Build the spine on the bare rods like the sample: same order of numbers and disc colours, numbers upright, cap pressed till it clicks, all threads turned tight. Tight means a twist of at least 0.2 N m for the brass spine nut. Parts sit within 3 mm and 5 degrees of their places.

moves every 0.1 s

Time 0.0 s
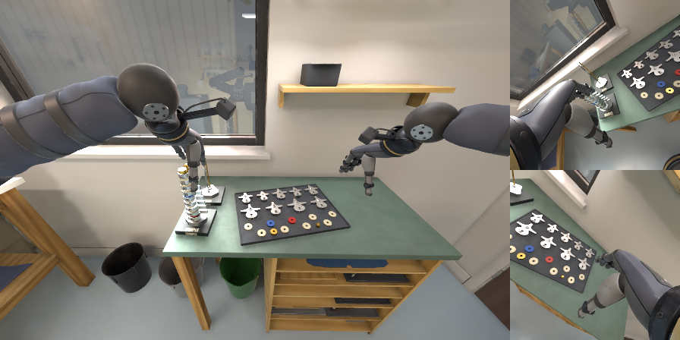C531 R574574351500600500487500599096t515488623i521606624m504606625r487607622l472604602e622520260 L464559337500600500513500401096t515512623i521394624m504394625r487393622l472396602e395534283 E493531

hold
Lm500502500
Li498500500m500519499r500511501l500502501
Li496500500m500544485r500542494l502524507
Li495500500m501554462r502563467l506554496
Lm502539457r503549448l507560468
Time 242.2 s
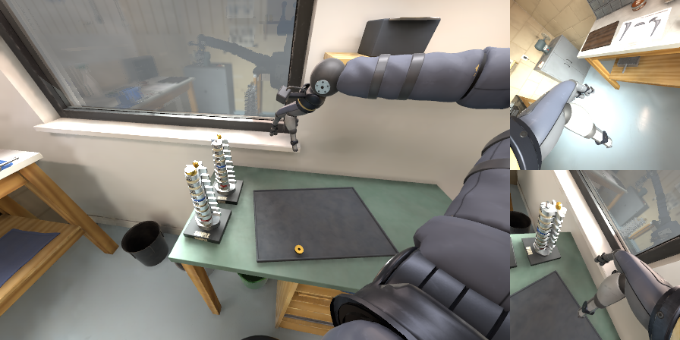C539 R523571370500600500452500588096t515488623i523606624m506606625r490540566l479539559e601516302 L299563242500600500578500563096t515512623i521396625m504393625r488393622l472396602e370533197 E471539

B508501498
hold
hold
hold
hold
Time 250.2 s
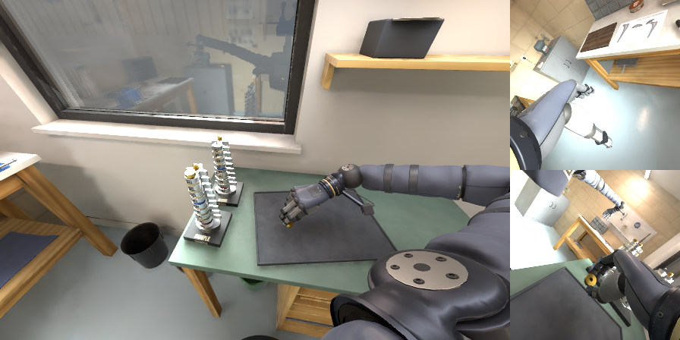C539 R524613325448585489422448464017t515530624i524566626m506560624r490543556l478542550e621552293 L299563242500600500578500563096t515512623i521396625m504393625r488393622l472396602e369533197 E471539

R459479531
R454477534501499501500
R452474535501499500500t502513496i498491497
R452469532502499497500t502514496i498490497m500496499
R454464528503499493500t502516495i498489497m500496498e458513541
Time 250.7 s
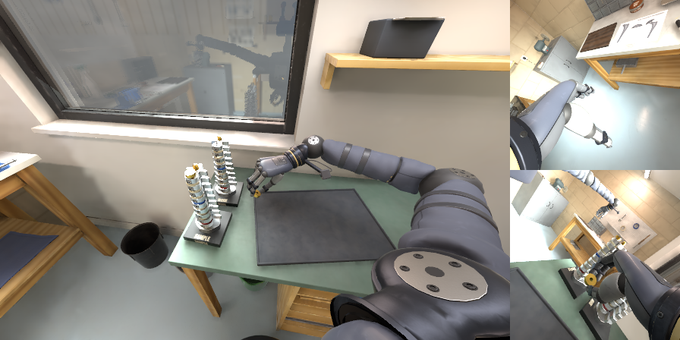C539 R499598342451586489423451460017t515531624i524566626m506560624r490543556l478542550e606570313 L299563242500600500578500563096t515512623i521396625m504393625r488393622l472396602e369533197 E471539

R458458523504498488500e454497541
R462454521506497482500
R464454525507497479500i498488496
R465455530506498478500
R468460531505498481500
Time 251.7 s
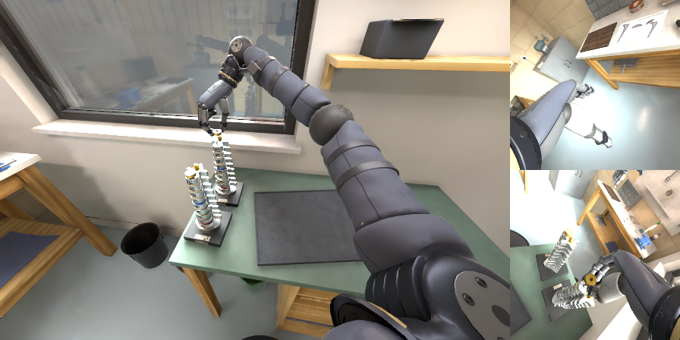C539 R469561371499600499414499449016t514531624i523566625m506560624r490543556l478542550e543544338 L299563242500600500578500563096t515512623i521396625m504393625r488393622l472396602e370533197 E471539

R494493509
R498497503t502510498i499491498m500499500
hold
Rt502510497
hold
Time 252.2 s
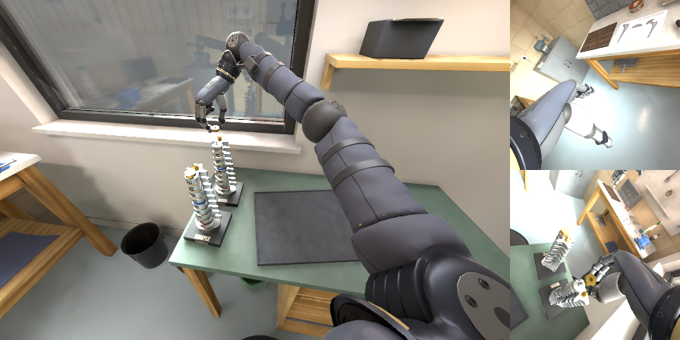C539 R468560372499600500414500449017t515531625i524566626m506560624r490543556l478542550e538542337 L299563242500600500578500563096t515512623i521396625m504393625r488393622l472396602e369533197 E471539

hold
hold
hold
R500508501498500499500
R499516501497499498500
R498518501497499498500
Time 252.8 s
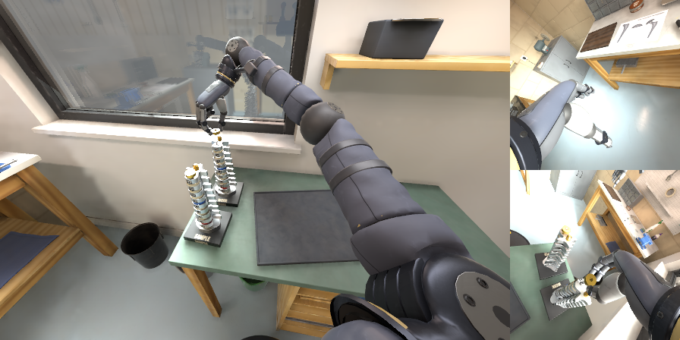C539 R468563372501600498415500448017t515531624i524566626m506560624r490543556l478542550e537543337 L299563242500600500578500563096t515512623i521396625m504393625r488393622l472396602e369533197 E471539

R498516501497500498500
R500513500
R501510499
R501508499
R500508500
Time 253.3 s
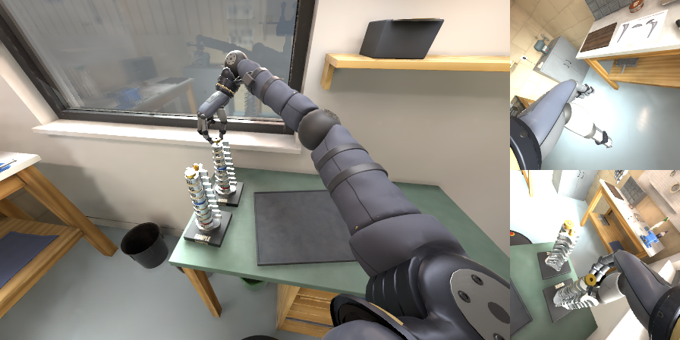C539 R467570372503600495415500448017t515531624i524566626m506560624r490543556l478542550e537547338 L299563242500600500578500563096t515512623i521396625m504393625r488393622l472396602e369533197 E471539

R500505500
hold
R500501500t502512497i498490497m500498499
Rt502514496i498489496m500497498
Rt502516495i498488496m500496498
hold
Rt502510498i499491498m501500500
Rt502512497i499490497m500499500
R500501500500502500500t502514496i499489497m500498499
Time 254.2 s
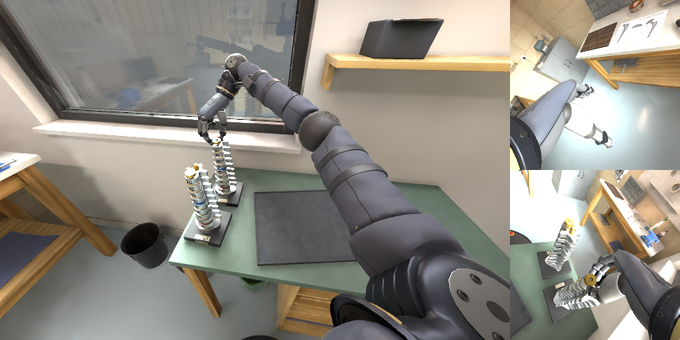C539 R467571372503600495415500448017t515530624i523566625m506560624r490543556l478542550e537548338 L299563242500600500578500563096t515512623i521396625m504393625r488393622l472396602e369533197 E471539

R501501500500513500500t502513496i499490497 L501500501500499500500
R502501501500527500500t502512497i499492498e537503502 L502501503500498500500
R503501501500540500500t503511497i498491498m500499500 L504508508500496500500
R503500500500548500500m500500501 L506517513500493500500
R503500499500550501500t504509498 L509529519501489500500
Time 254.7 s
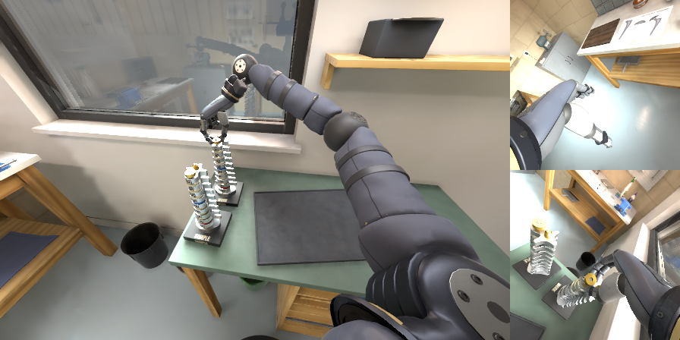C539 R468571373501600494400501501016t513531624i524566626m506559624r490543556l478542550e555548338 L301567245500600500573500568096t515512623i521396625m504393625r488393622l472396602e369534200 E471539

R502501498500549501500t504507498i499493498 L510538524502486501500
R501501498500540501500m500501500e518487495 L512545528502483501500
R500500498501528500500t503505499i499495499 L515549531503481500500
R498500497502504499500t502503500i500498500m500499500 L518550533505480500500
R497500496504481497500t501500500i500501500 L521548534506479500500
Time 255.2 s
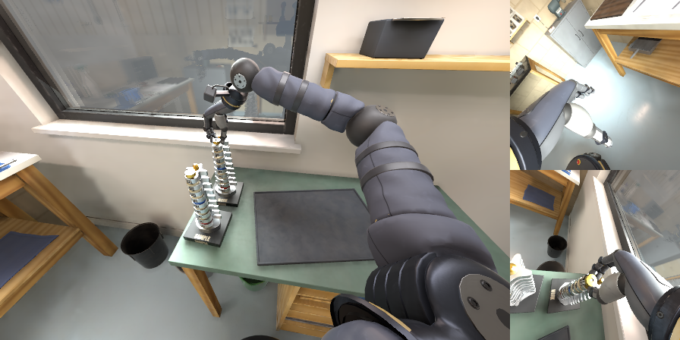C539 R469571372497600497416499555019t512530624i523566626m506562625r490543556l478542550e564544336 L308591261498600505548496588096t515512623i521396625m504393625r488393622l472396602e368541215 E471539

R497500497503464497500t501499500i500502500m500500499 L526542534507477500500
R498500498501454499500t501498500i500503500m500502499 L530536534508476500500
R499500499500449500500t501497500i500505500m500503500 L535531534509475500500
R499499499500449501500t502501500i500496500r500497510l501497508e463503504 L540527536510474499500
R500499499500457501500t502506499i500495499m500499500l501497509 L544522536510474497500
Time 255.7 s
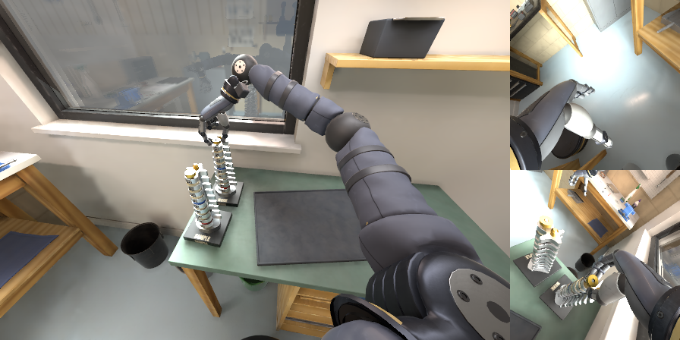C539 R468571371500600499403500476025t514527624i524569626m506565625r490542558l478540552e552548338 L326611281493598518504482598096t515512623i521396625m504393625r488393622l472396602e370550229 E471539

R500499500501470501500t502513497i499492498m500496499r500499505l501499505 L547517536510474496500e505506515
R500500500501493500500t502518495i499493498m500493498r500501498l500501498 L549512536509473495500
R500499500500518499500t501518495r500500497l501500497 L551508536508473494500
R501499499500537499500i499493498m500494498r500500497l501500498 L552505535506474494500
R501499499501547500500r500500497l501501498e542496496 L552504535504475493500
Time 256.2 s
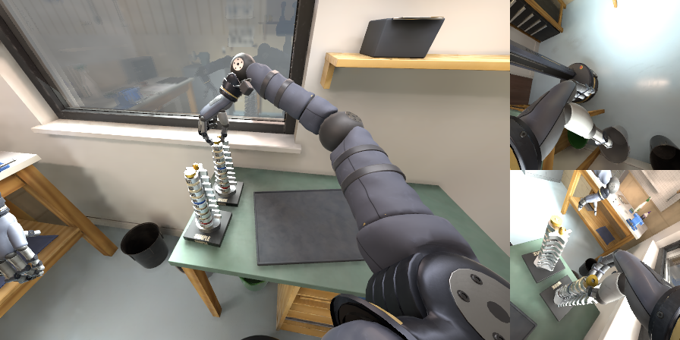C539 R468571371501600499404501471019t514530624i523565625m506563625r490541562l479539556e552548338 L350617299489595528459470586096t515512623i521396625m504393625r488393622l472396602e373554237 E471539

R500500499501550501500l500500498 L550504535503475492500
R499500499500550501500t503516495r500501497l500500498 L549504534501475491500
R499499499500542501500e512484495 L550504534499475491500
R499499499500531501500t503514496i499494499l500500499 L551504535498475492500
R499499500500509500500t502507499i500498500m500497499 L551503535497475492500
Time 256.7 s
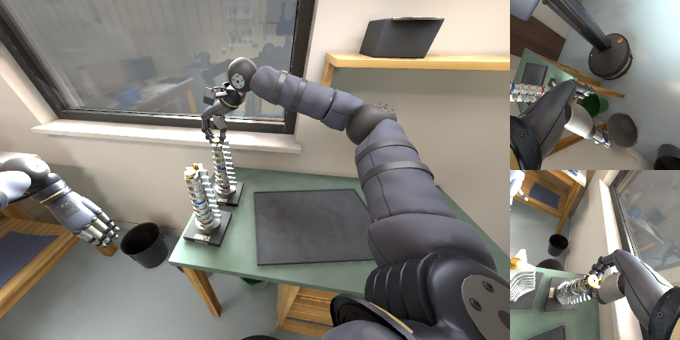C539 R468571371500600500417499556019t513530624i523565625m506564625r490541558l479540553e563542336 L381620320491597523418480553096t515512623i521396625m504393625r488393622l472396602e380559250 E471539

R499499500500485500500t500499500i500501500m500501500r500499501l500500501 L552503535495476492500
R499500500500467499500t500499500i500502500m500502500 L552502534495476493500
R500500501500456499500t500498500i500503500m500503500 L551502533495476494500
R500500501499451500500t500498500i500503500m500503500 L550502533494476494500
R499500500499449500500t501500500i500499500m500500501r500500502l500500502 L551502533494475495500
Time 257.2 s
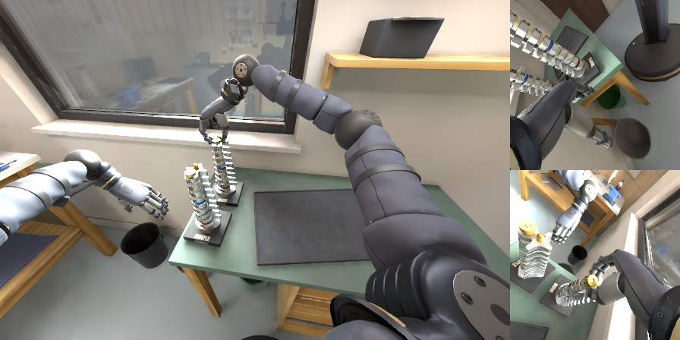C539 R468571371500600500400500499025t514527625i523568625m506567625r491541559l479540553e557548338 L409622338496600509401495512096t515512623i521396625m504393625r488393622l472396602e392563263 E471539

R500501500500455500500t501505500i500495500m500496500r499500507l500499506e461501503 L552502533495475496500
R500500500501466501500t501505500 L551502533496475497500
R500499499501488501500t501503499i500501500m500499499r500500504 L546501529497477498500
R501500499500513500500t501509498i500498499m500498499r501500500l501501500 L539500525498480499500
R501499500500533499500t501515496i499495498m500495498r500500497l501501497e532499499 L530500519500484500500
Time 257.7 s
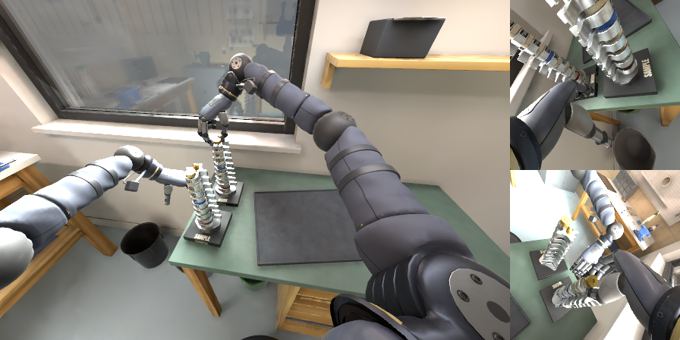C539 R468571371500600500408500461021t514528625i524566625m506564625r490540565l479539559e548548338 L435623354500600499405500468096t515512623i521396625m504393625r488393622l472396602e405565272 E471539

R501499499500545499500t502516495i499493498m500493497 L521500513501489500500
R500499498501550500500t503515495i499492498r500500497l501500497e537489494 L513504508501493500500
R499499498501551501500t503515495i499491497m499492497r500500497l500500498 L508512504
R499499498500544501500l500500498 L505517502
R498499499500533501500t504516496i498491498r500500497l500500498 L504517502
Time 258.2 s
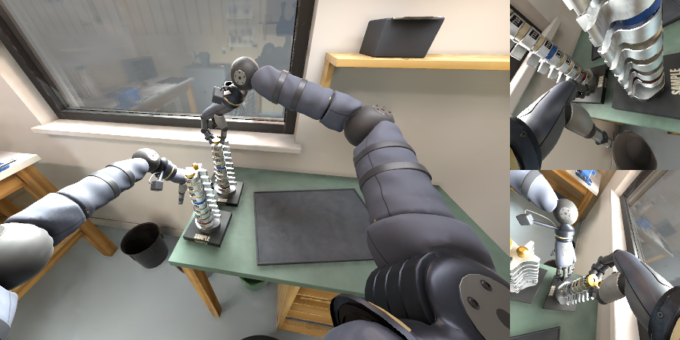C539 R468571371500600500411500545018t513531624i524565625m506563624r490540560l479540555e563543336 L443627359500600500410500457096t515512623i521396625m504393625r488393622l472396602e408566275 E471539

R498498499500514500500t502508498i499496499m500496499r500500499l500500499 L502515501
R499498499500490500500t500501500i500501500m501501500r500500501l500500501 L500512500
R499499499500470500500t500499500i500502500m501502500 L500508500
R499499500500457500500t500498500i500503500m500503500e488510504 L500506499
R499500501500451500500t501497500i500503500m500503500
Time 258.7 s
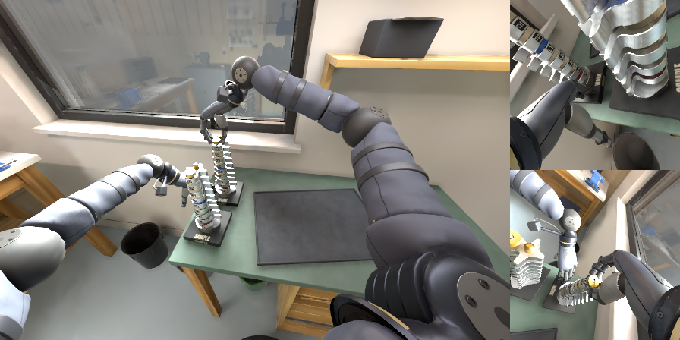C539 R468571371500600500402500521023t512528624i524567625m506566625r490540561l478540555e561545337 L444631360501600501410501457096t515512623i521396625m504394624r488393622l472396602e410569276 E471539

R499501502501449500500i500501500
R500502502501453500500t502501500i500496500m500496500r500500505l500499505 Lm500500502
R500501501500464500500t502501500i500496500
Ri500496500
R500501501500508500500t501504499i500501500m500500499e509497500
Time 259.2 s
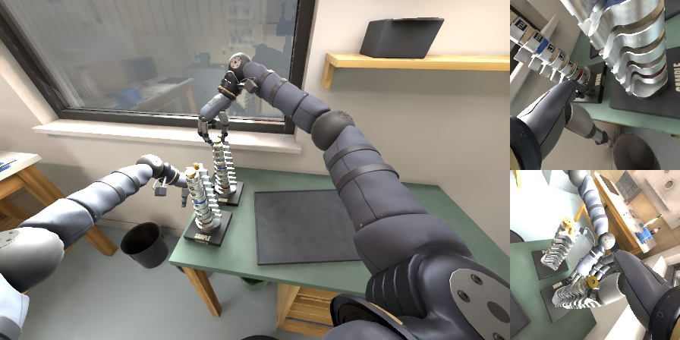C539 R468571371500600500412500453023t515526625i524564625m506563625r490540565l478539560e545548339 L444631360502600502410502457096t515512623i521396625m504393625r488393622l472396602e410570275 E471539

R501500502500529500500t501509498i499499499m500499499r500500499l501501498 Lm499501501
R502500501500543500500m500498499r500500497
R500500500500549500500t501509498i499497499m500496499l501501497
R499500500500550500500t502509498i500495499m500495498r500500497l501500497e527487494
R499500500500546501500t502511498i500494499m500494498r500500497
